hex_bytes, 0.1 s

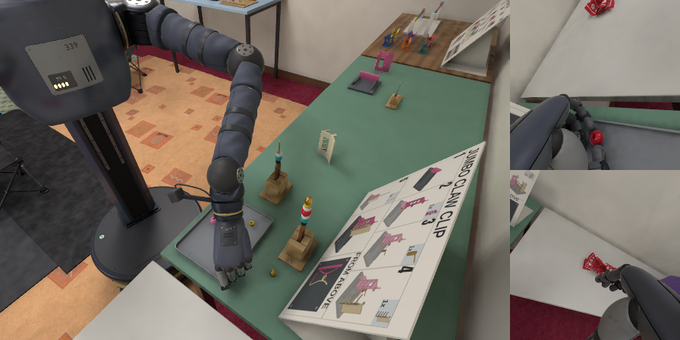R -458 200 176, 0 100 0, 63 0 -77, 96, tips 15 -12 123, 21 106 124, 4 106 125, -13 107 122, -28 104 102. L -69 578 267, 0 100 0, -9 0 100, 14, tips 18 -27 106, 18 -67 107, 6 -44 74, -10 -40 66, -21 -39 60. Base. Camera 584, -1 70 71, 100 1 0

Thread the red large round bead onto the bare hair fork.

800800800800800800000800800800800800800800800800800800800800800800800800800800800800E5D8007C78028018427FE800800800800800800800800800800800800
